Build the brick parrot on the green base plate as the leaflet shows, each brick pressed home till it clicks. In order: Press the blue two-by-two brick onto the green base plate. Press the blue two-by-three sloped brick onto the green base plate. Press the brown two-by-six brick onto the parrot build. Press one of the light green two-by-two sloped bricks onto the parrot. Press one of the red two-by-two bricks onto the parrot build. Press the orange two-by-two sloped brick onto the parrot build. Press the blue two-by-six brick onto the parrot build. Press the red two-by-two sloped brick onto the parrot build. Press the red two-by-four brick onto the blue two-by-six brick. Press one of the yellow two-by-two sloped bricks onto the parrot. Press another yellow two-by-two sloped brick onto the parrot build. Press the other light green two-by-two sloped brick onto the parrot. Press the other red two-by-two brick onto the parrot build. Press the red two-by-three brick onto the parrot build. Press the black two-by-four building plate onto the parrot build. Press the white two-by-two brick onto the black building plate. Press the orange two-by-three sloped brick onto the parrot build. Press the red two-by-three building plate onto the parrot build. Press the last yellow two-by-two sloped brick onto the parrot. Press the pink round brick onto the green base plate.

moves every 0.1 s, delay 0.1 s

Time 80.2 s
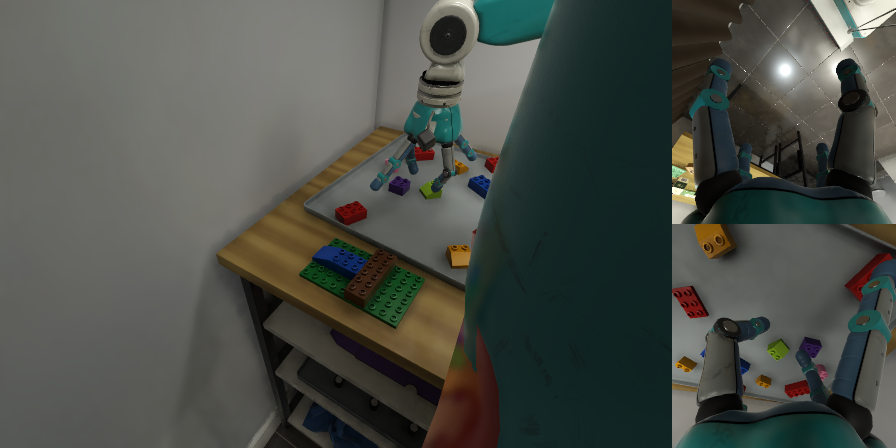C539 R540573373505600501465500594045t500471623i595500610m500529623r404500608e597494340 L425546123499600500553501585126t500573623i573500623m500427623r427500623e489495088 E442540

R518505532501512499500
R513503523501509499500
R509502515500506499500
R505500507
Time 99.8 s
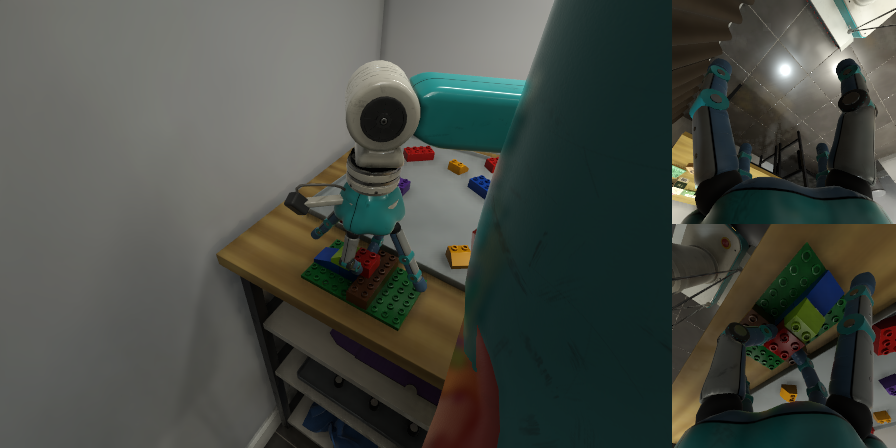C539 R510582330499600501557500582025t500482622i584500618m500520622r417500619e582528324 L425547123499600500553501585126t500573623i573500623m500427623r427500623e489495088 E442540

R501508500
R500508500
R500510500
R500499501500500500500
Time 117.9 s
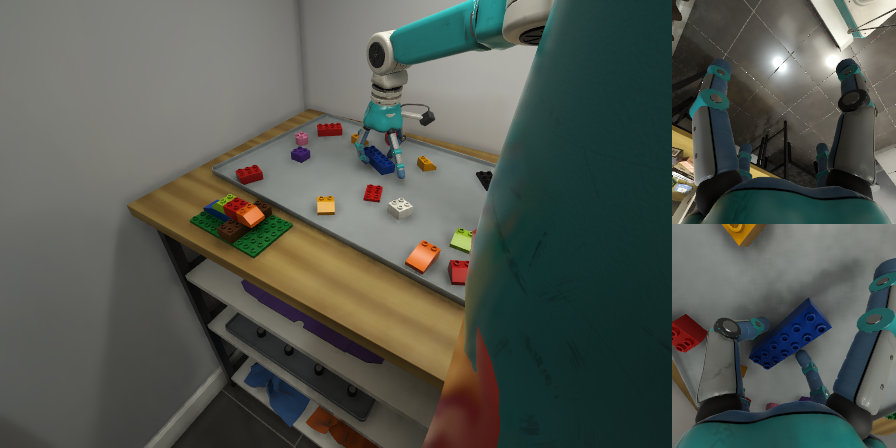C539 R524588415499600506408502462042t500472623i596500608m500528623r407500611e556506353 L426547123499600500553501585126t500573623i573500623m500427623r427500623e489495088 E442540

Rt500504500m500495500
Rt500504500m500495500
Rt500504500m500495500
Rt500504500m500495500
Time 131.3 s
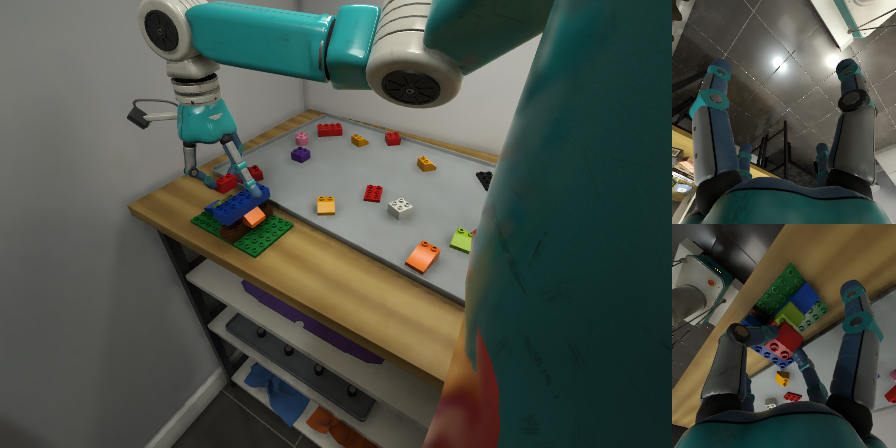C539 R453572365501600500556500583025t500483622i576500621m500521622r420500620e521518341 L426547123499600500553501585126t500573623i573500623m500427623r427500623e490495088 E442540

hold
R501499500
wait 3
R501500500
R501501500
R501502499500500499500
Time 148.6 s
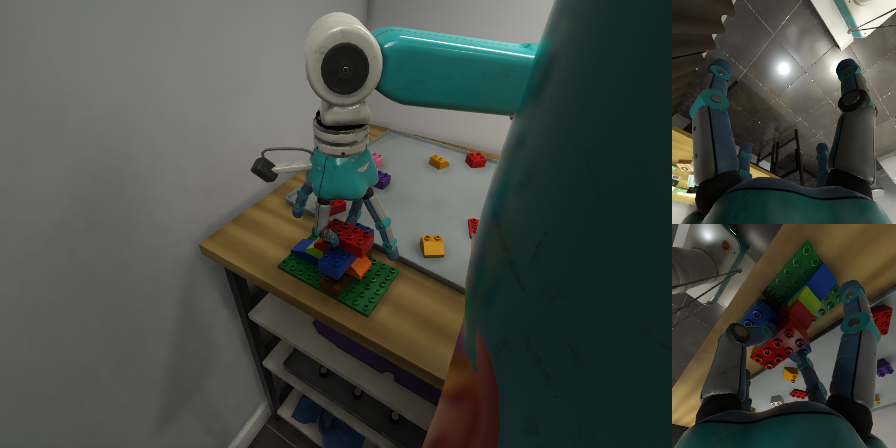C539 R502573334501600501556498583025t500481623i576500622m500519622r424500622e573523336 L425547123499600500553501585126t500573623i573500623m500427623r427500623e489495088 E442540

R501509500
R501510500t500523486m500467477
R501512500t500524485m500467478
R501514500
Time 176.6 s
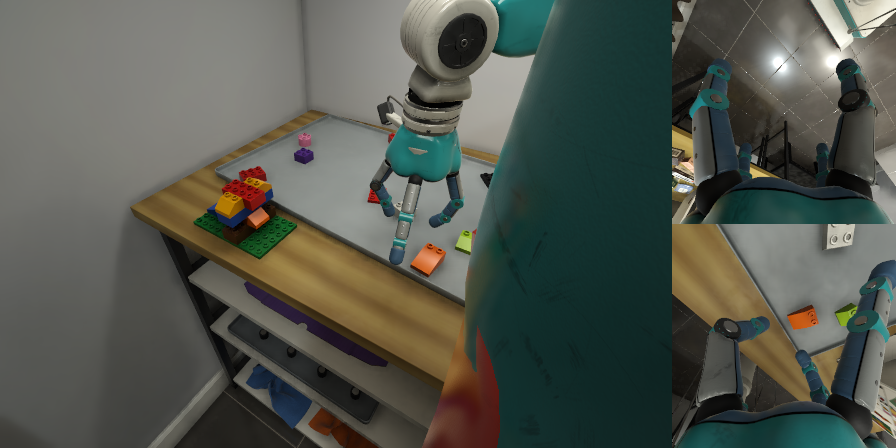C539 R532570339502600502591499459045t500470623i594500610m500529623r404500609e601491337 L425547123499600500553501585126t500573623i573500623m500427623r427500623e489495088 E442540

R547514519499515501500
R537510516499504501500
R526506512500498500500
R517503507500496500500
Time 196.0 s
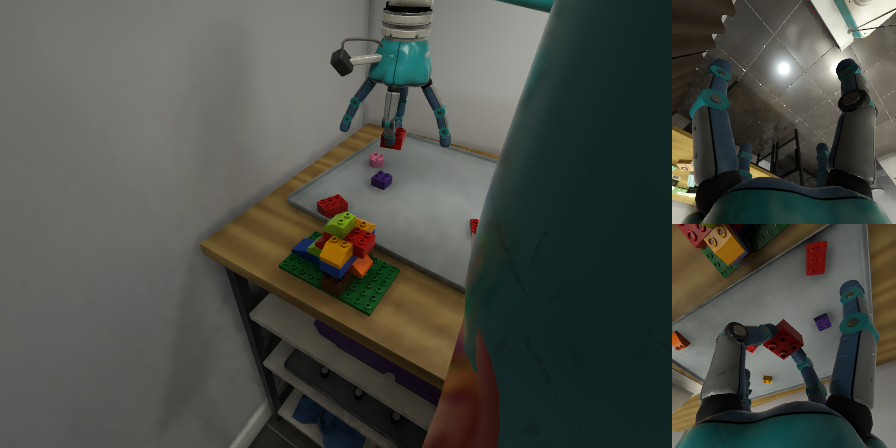C539 R518552359501600501539499592025t500481622i576500622m500519622r425500622e587506341 L426547123499600500553501585126t500573623i573500623m500427623r427500623e489495088 E442540

R482505439500512501500e488508502
R484508447499510500500e486510503
R488513460499508500500e487511501
R493515475500505501500
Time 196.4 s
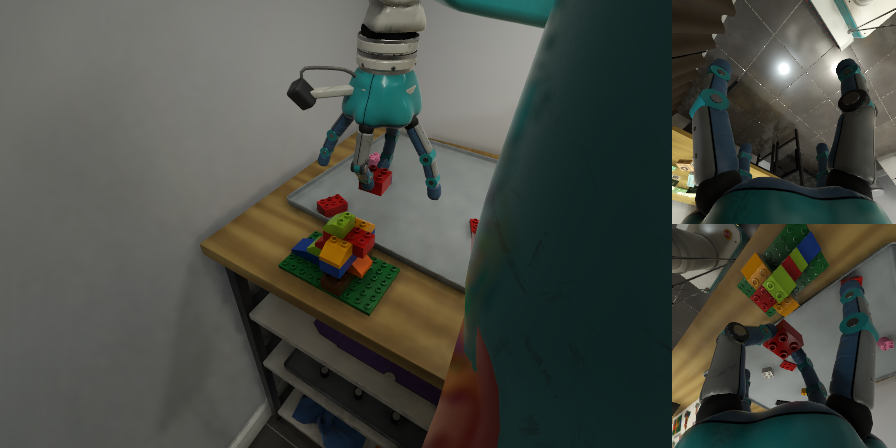C539 R511555335500600501553499585025t500481622i576500622m500519622r425500622e581510342 L426547123499600500553501585126t500573623i573500623m500427623r427500623e489495088 E442540

R497515488
R500512497
R500507500499500500500
hold
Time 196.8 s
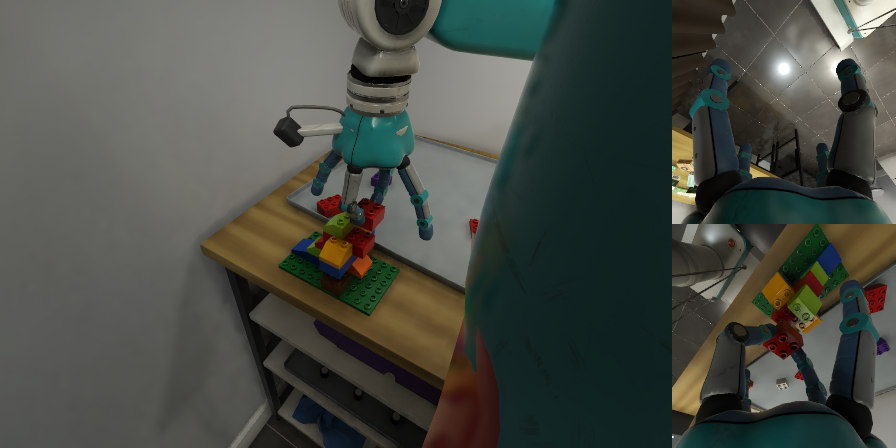C539 R510562330499600501555500583025t500481622i576500622m500519622r425500622e581513340 L426547123499600500553501585126t500573623i573500623m500427623r427500623e489495088 E442540

hold
hold
hold
R499500501500500499500
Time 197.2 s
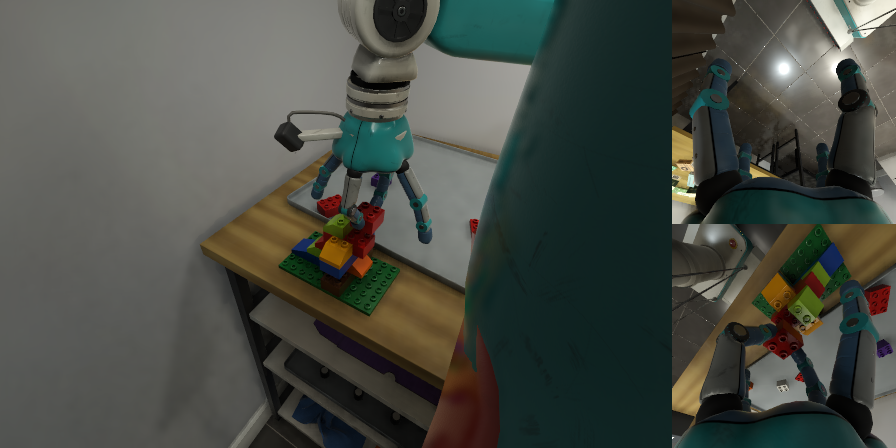C539 R509562330499600500555500583025t500481622i576500622m500519622r425500622e581513340 L425547123499600500553501585126t500573623i573500623m500427623r427500623e489495088 E442540

R497501501
R495501500499501498500
R496502500
R499504501
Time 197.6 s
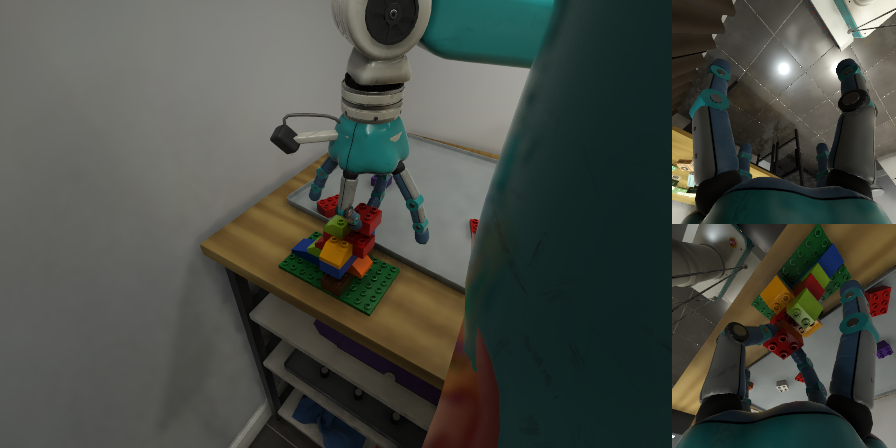C539 R508563330502600499556500583025t500481622i576500622m500519622r425500622e578515340 L425547123499600500553501585126t500573623i573500623m500427623r427500623e489495088 E442540

R500504501
R500504500
R499504500
R498504501
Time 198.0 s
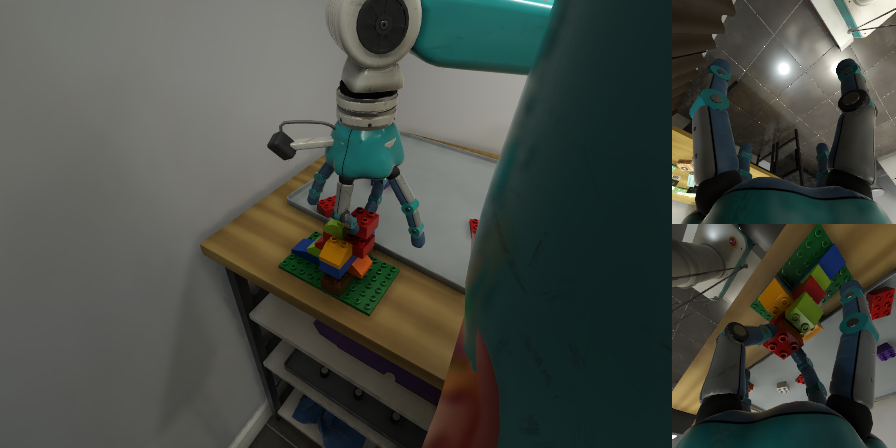C539 R508565330502600499556500583025t500481622i576500622m500519622r425500622e578515340 L426547123499600500553501585126t500573623i573500623m500427623r427500623e489495088 E442540

R498503501
R499502501
R500502501
R500502500
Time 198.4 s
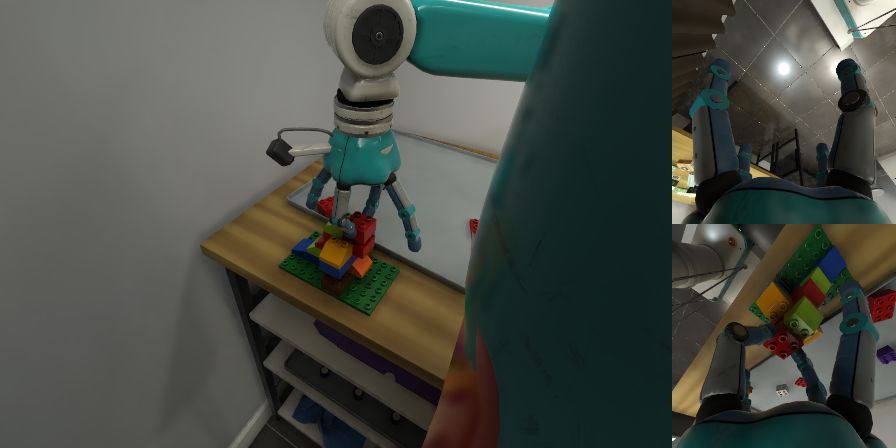C539 R507567331502600499556500583025t500481622i576500622m500519622r425500622e578516340 L426547123499600500553501585126t500573623i573500623m500427623r427500623e489495088 E442540

R500502500
R500502500
R500503500
R500504500
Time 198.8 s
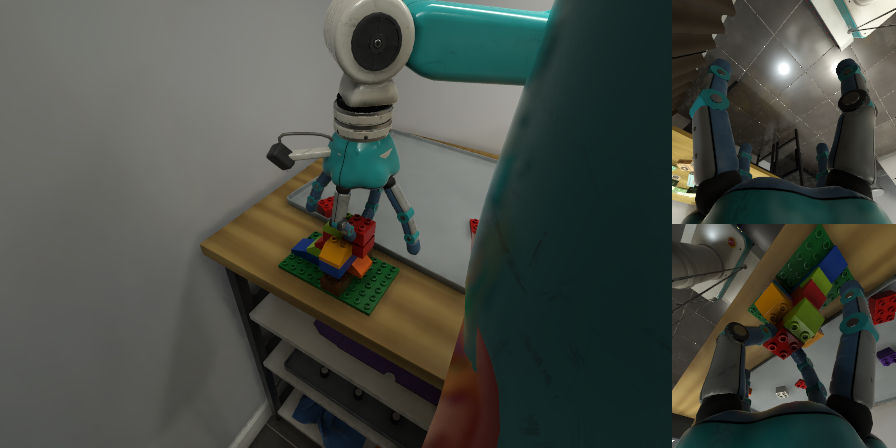C539 R507568331502600499556500583025t500481622i576500622m500519622r425500622e578516339 L425547123499600500553501585126t500573623i573500623m500427623r427500623e489495088 E442540

R501506500
R501508500
R500508500
R500509500
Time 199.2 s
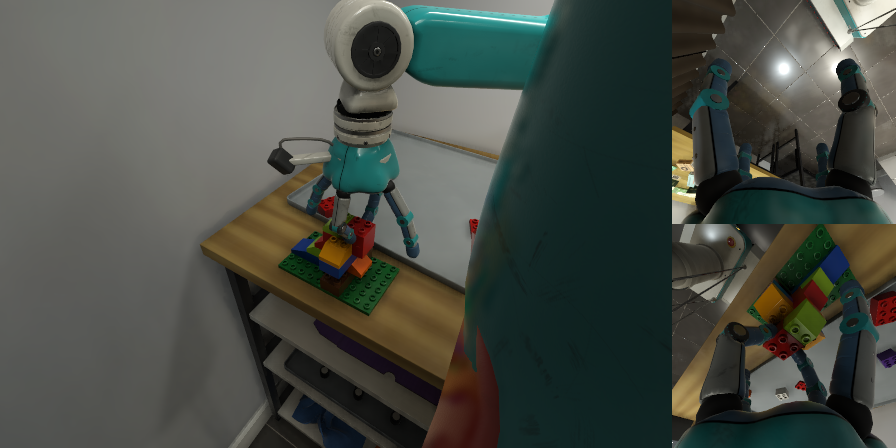C539 R507569331502600499556500583025t500481622i576500622m500519622r425500622e578517339 L425547123499600500553501585126t500573623i573500623m500427623r427500623e489495088 E442540

R500511501
R500499501
hold
hold
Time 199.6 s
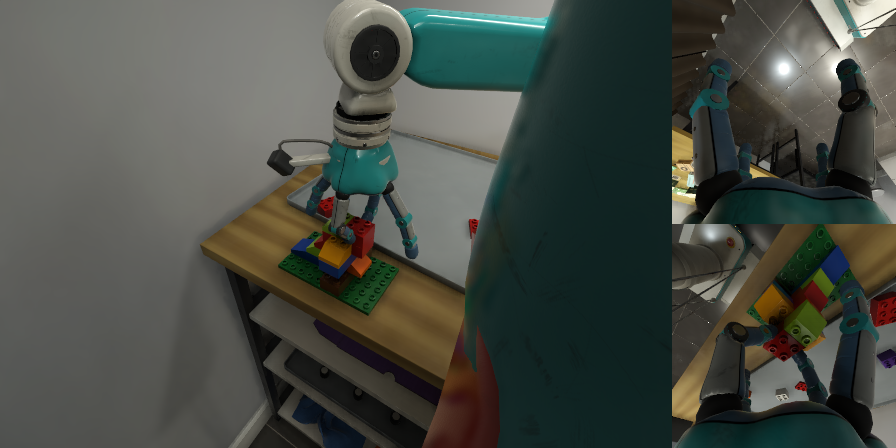C539 R507569331502600499556500583025t500481621i576500622m500520622r425500622e578517339 L425547123499600500553501585126t500573623i573500623m500427623r427500623e489495088 E442540

hold
hold
hold
R501500500t500515492m500477488
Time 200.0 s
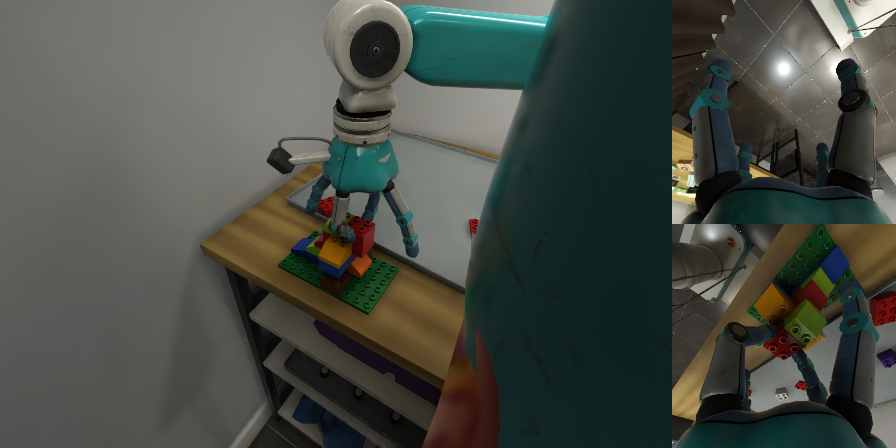C539 R507569331502600499556500583025t500481621i576500622m500520622r425500622e578517339 L426547123499600500553501585126t500573623i573500623m500427623r427500623e489495088 E442540

R502499500t500504499m500494498
R502498500t500499500m500501500
R502497500t500498500m500502500
R501496500t500497500m500503500
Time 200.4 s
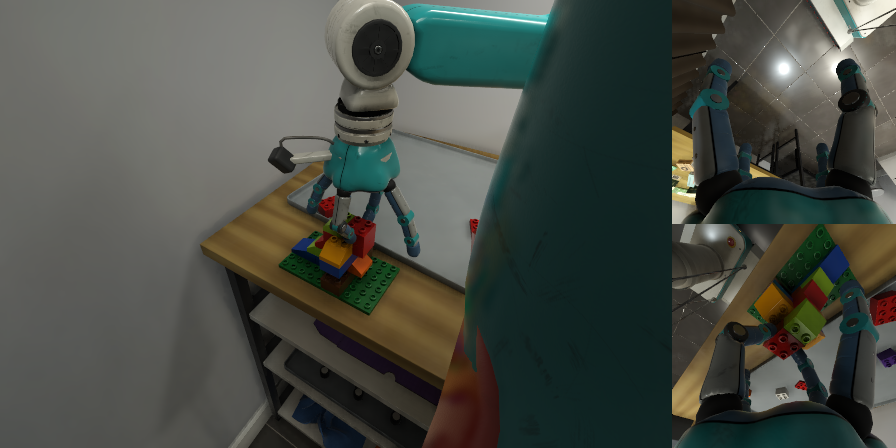C539 R508568331502600499556500583029t500479622i576500622m500522622r425500622e578516339 L426547123499600500553501585126t500573623i573500623m500427623r427500623e489495088 E442540

R500494500t500495500i503500499m500505500r497500499
R499486500t500494500i511500494m500506500r490500494
R499477503500497500500t500495501i512500493m500505501r488500493
R495473519500484500500t500497501i510500493r489500493
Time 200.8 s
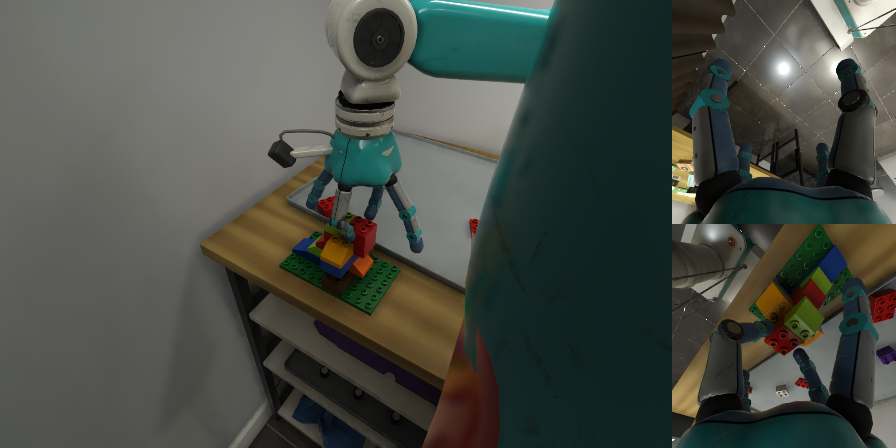C539 R507564331502600499556500583040t500473622i582500619m500527622r419500619e578514341 L426547123499600500553501585126t500573623i573500623m500427623r427500623e489495088 E442540

R491475537500470501500t500498501i509500493m500502501r491500494
R489489549500460501500i509500493r493500495
R488506554500456501500t500499500m500501500r494500496
R489522553500457501500r496500497
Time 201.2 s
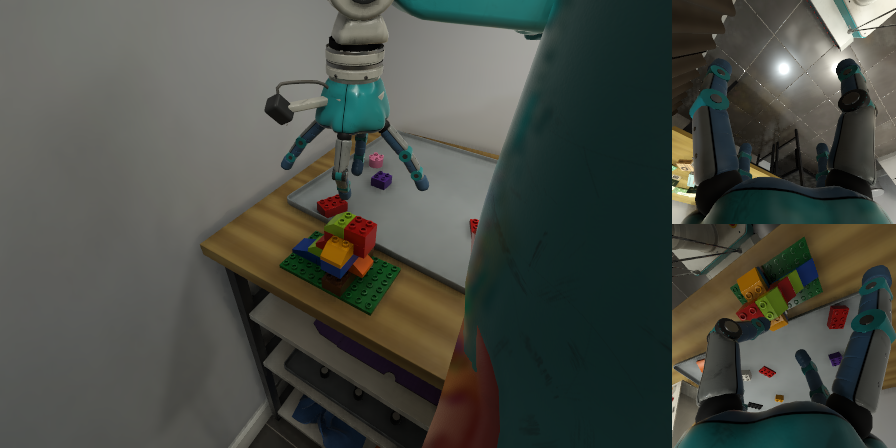C539 R504558347501600500513500599044t500471623i593500611m500529623r408500612e575504349 L425547123499600500553501585126t500573623i573500623m500427623r427500623e489495088 E442540

R490533548500460501500r497500497
R492534538500468501500i501500499
R494529529501475501500
R496521520501482501500
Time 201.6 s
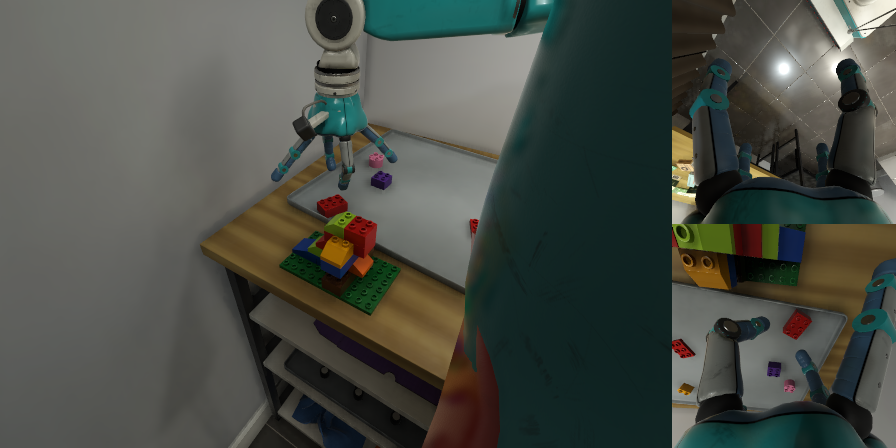C539 R500571366500600499461501592045t500470623i596500609m500529623r405500609e568505350 L426547123499600500553501585126t500573623i573500623m500427623r427500623e490495088 E442540

R497513513500488500500
R499506507500494500500
Rr500500501
hold
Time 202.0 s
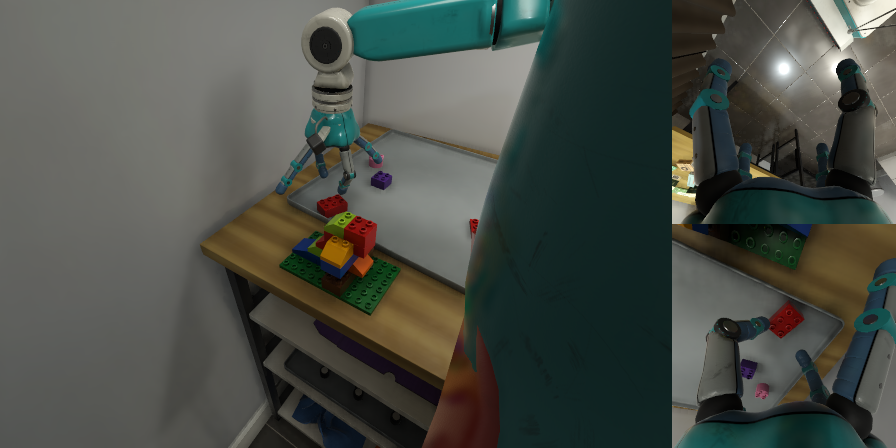C539 R499577371500600499447501585045t500470623i596500609m500529623r404500608e566506350 L426547123499600500553501585126t500573623i573500623m500427623r427500623e490495088 E442540

hold
R500506499500501500500
R499514499501502500500
R499520499
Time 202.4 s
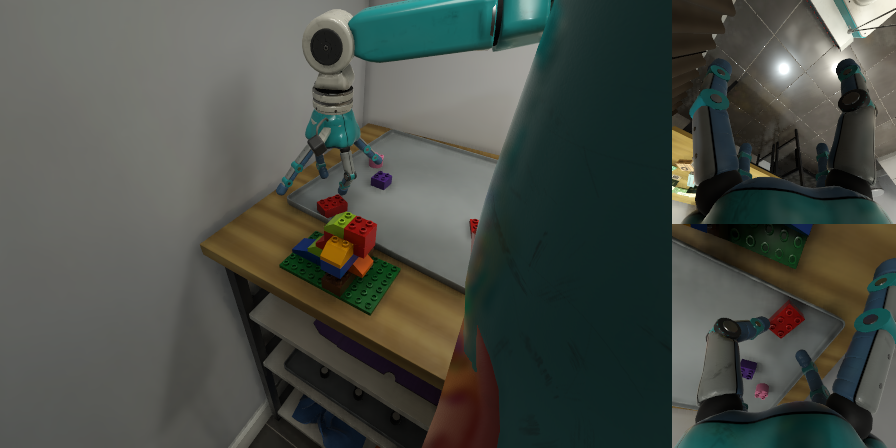C539 R499579371500600500448500586045t500470623i596500608m500529623r404500609e565508350 L426547123499600500553501585126t500573623i573500623m500427623r427500623e489495088 E442540

R500521499
R500518499r500500499
R500512500
R500506500500500500500r499500499
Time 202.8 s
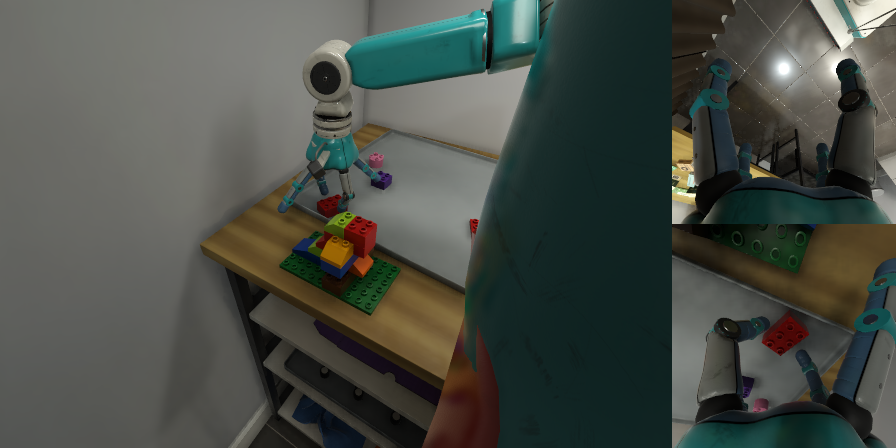C539 R498587371500600500449500586045t500470623i596500608m500529623r405500609e563512348 L425547123499600500553501585126t500573623i573500623m500427623r427500623e489495088 E442540

R500502500
hold
hold
hold
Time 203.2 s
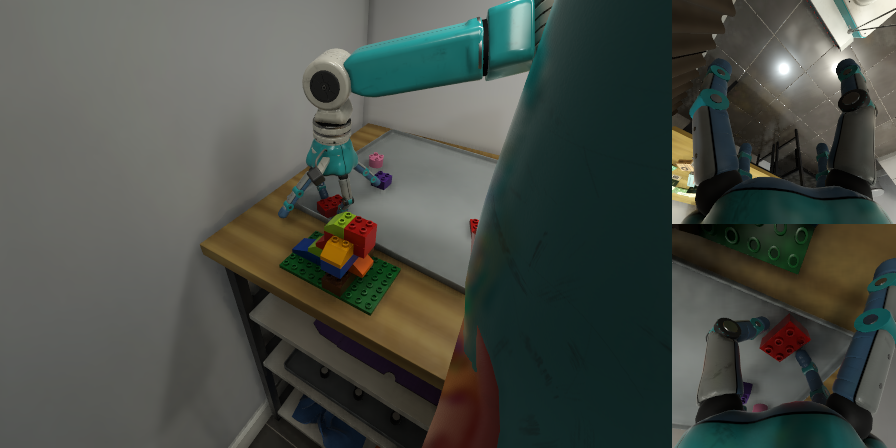C539 R498588371500600500449500586045t500470623i596500608m500529623r403500608e563512348 L426547123499600500553501585126t500573623i573500623m500427623r427500623e489495088 E442540

Rt500505500m500495500
hold
Rt500505500m500495500
Rt500505500m500495500
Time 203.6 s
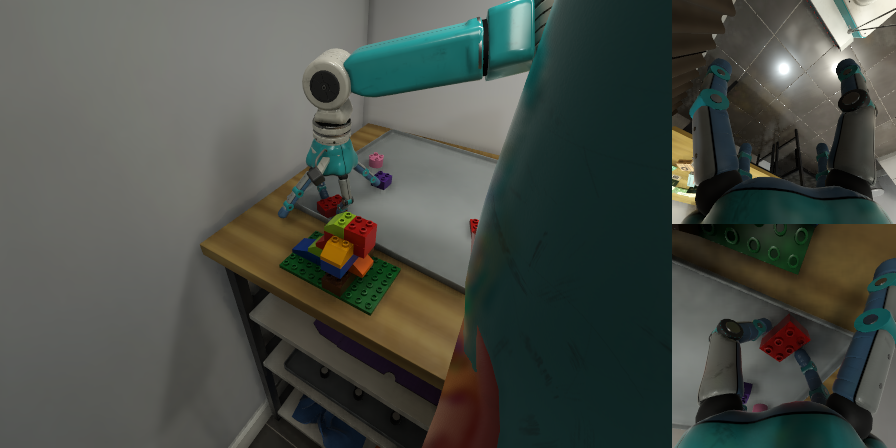C539 R498588371500600500449500586037t500475623i596500608m500526623r403500608e563512348 L426547123499600500553501585126t500573623i573500623m500427623r427500623e489495088 E442540

Rt500505500m500495500
Rt500505500m500495500
Rt500505500m500495500
Rt500505498i499500501m500492497r501500501
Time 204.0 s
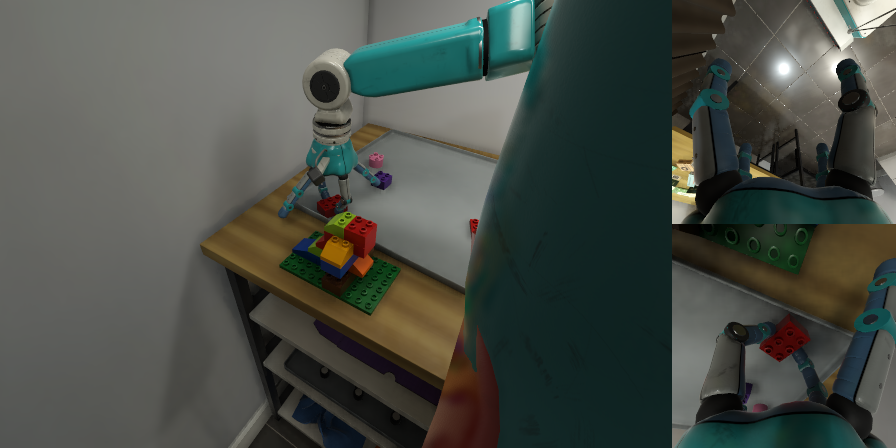C539 R498588371500600500449500586029t500479624i596500608m500522624r404500608e563512348 L426547123499600500553501585126t500573623i573500623m500427623r427500623e489495088 E442540

Rt500514492i496500504m500479488r505500504
Rt500522486i495500504m500468478
R500494500t500524485i495500504m500467477r505500504
R500484500i495500504r505500504
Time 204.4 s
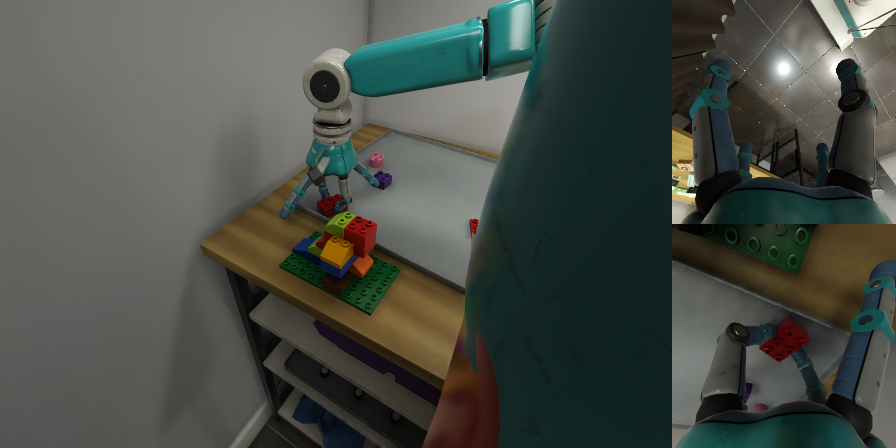C539 R498588371500600500449500586025t500481622i592500612m500520622r408500612e563512348 L426547123499600500553501585126t500573623i573500623m500427623r427500623e489495088 E442540

R501469497500503500500i495500504r505500504
R502455490500508500500i494500504r506500504
R504448479500516500500i494500504r506500504
R507447467500527500500i495500503r506500504
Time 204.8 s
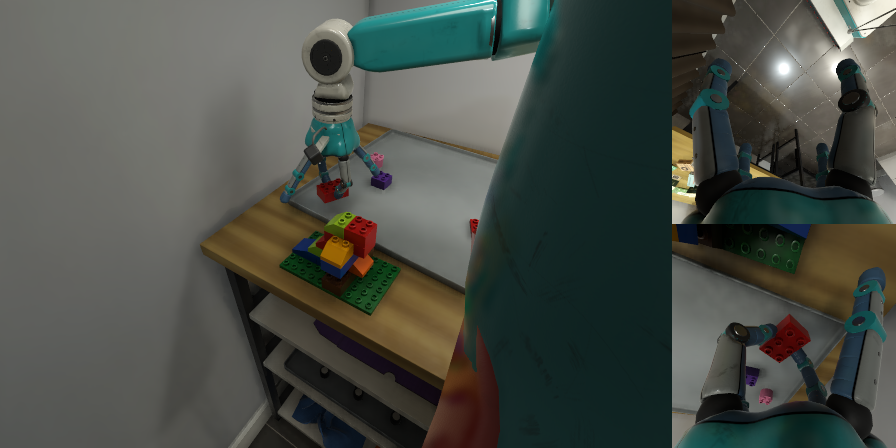C539 R499574368500600501456500590025t500481622i586500617m500520622r414500616e568505350 L426547123499600499553501585126t500573623i573500623m500427623r427500623e489495088 E442540

R509453457499535500500i495500503r506500503
R510461451499540500500r506500503
R510474450499542499500
R509489451499541500500i497500501r505500502
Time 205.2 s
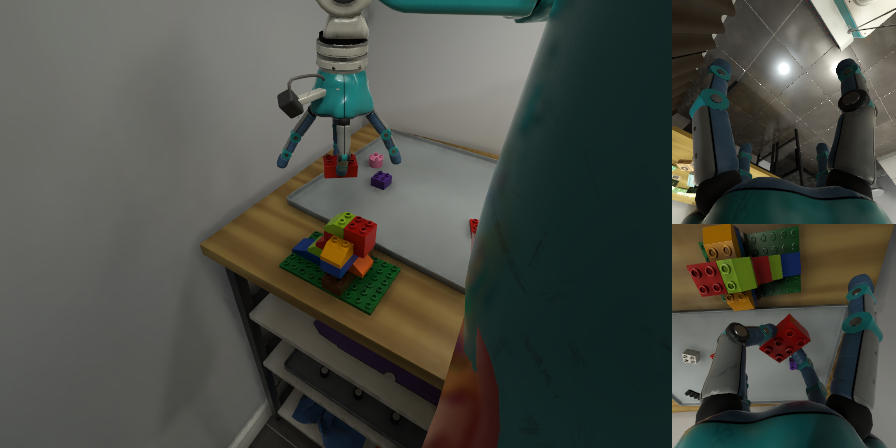C539 R502555349500600501507499600025t500481622i581500620m500520622r421500620e575504348 L425547123499600499553501585126t500573623i573500623m500427623r427500623e489495088 E442540

R507501459500535500500
R506508467500528500500
R504511478499519500500i497500501
R502513490
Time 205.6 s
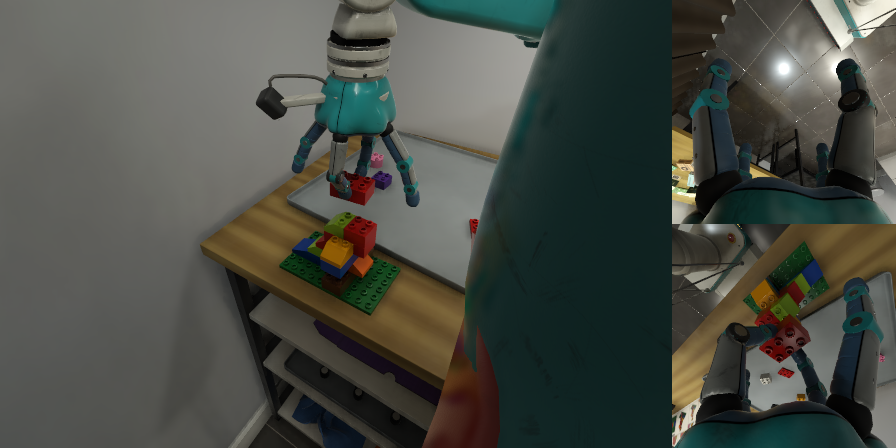C539 R505556333500600500552500585025t500481622i578500620m500520622r425500621e576512343 L425547123499600500553501585126t500573623i573500623m500427623r427500623e489495088 E442540

R501511498
hold
R500501500
hold
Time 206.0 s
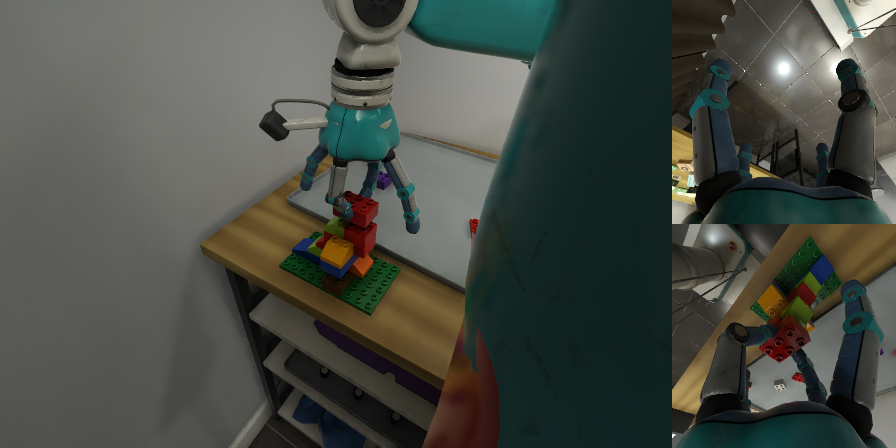C539 R506560332500600500555500583025t500481622i576500621m500520622r425500622e577514342 L425547123499600500553501585126t500573623i573500623m500427623r427500623e489495088 E442540

hold
hold
R500500500
R500503500501500500500
R501505500
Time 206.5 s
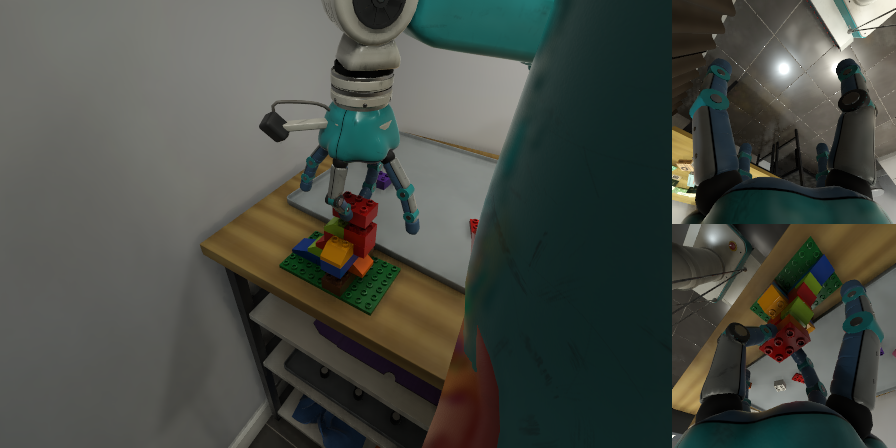C539 R506560332500600500555500583025t500481622i576500621m500520622r425500622e577514341 L426547123499600500553501585126t500573623i573500623m500427623r427500623e489495088 E442540

R501504500
R500503500
R500502500
R500502500
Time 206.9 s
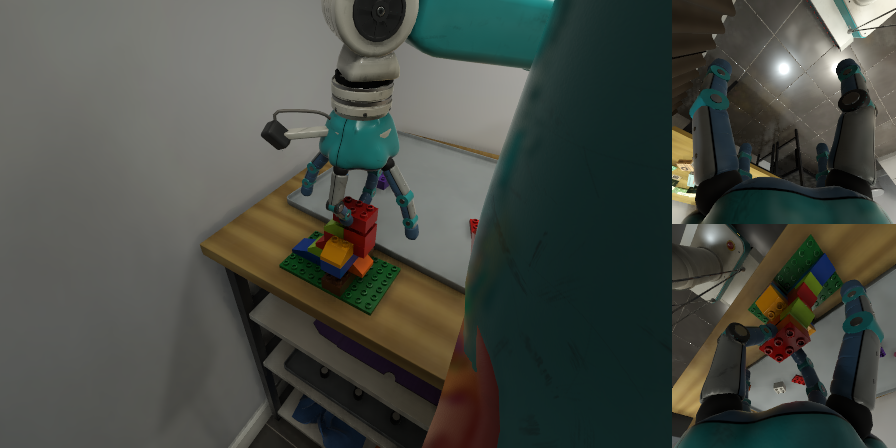C539 R506562332500600501555500583025t500481622i576500621m500520622r425500622e577515341 L426547123499600500553501585126t500573623i573500623m500427623r427500623e489495088 E442540

R500502500
R500504500
R500506500
R500508500
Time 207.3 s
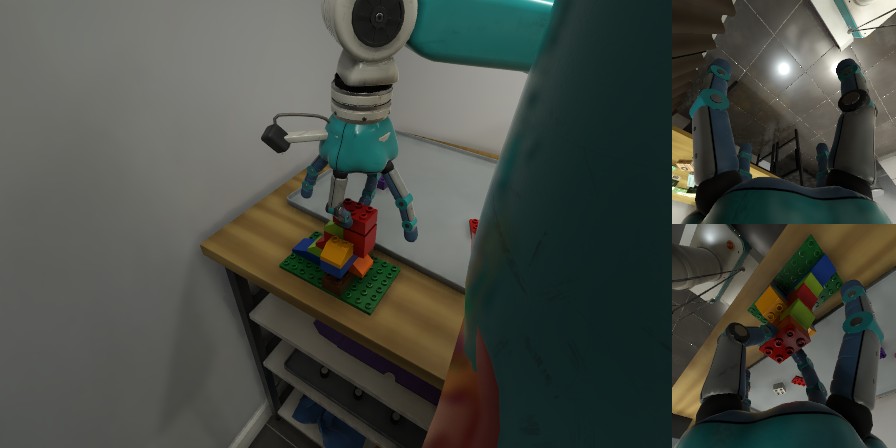C539 R506563332500600501555499583025t500482622i576500621m500520622r425500622e577515341 L425547123499600500553501585126t500573623i573500623m500427623r427500623e489495088 E442540

R500510500
R501512501
R501513501
R500498501
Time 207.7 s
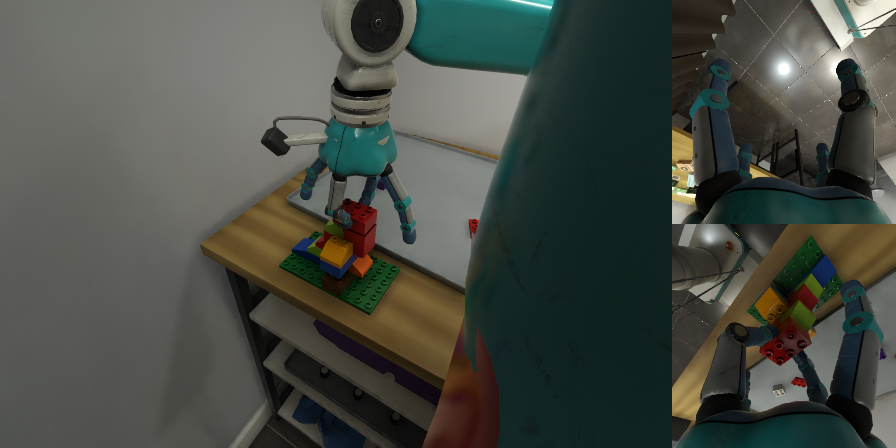C539 R506565332499600501555499583024t500482621i576500621m500520621r425500622e577515341 L425547123499600500553501585126t500573623i573500623m500427623r427500623e489495088 E442540

hold
R499498501
hold
hold
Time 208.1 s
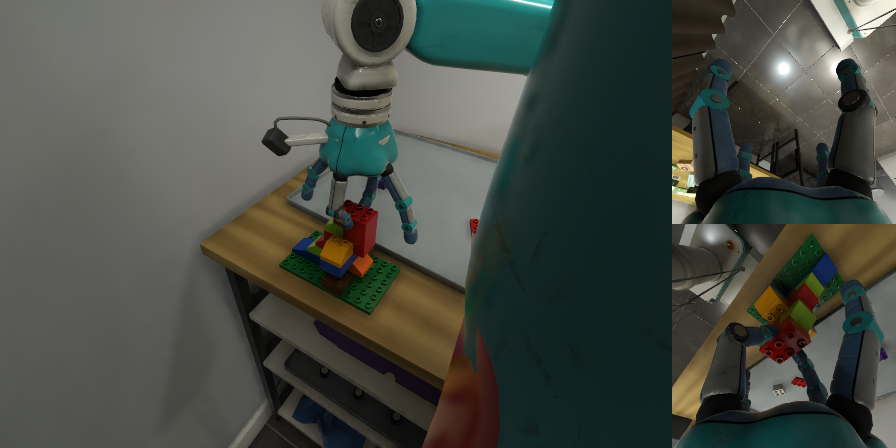C539 R506564332500600501555500583025t500482622i576500621m500520622r425500622e577515340 L426547123499600500553501585126t500573623i573500623m500427623r427500623e489495088 E442540

hold
hold
R501497500t500513494m500480491
R501496499t500501500m500498500
R501496499t500499500m500501500
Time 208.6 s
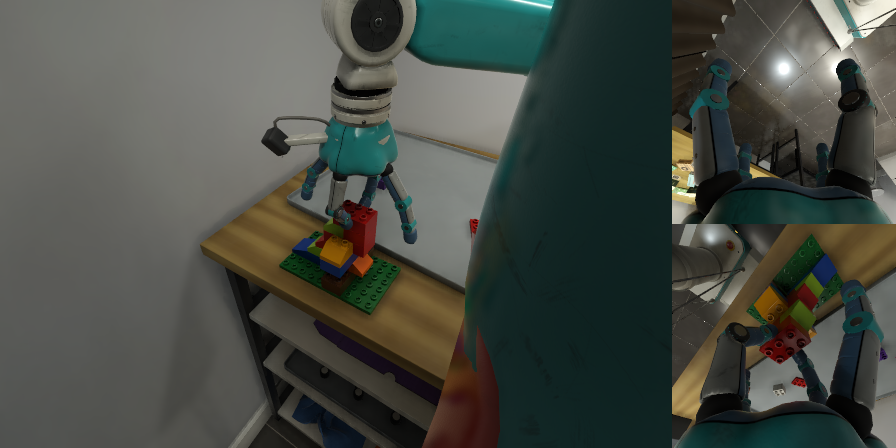C539 R506564332500600501555500583026t500481622i576500621m500521622r425500622e578515340 L426547123499600500553501585126t500573623i573500623m500427623r427500623e489495088 E442540

R500496500t500498499m500502499
R500496501t500497499m500503499
R500495500t500494500i505500498m500506500r495500498
R500490499t500493501i512500493r487500493
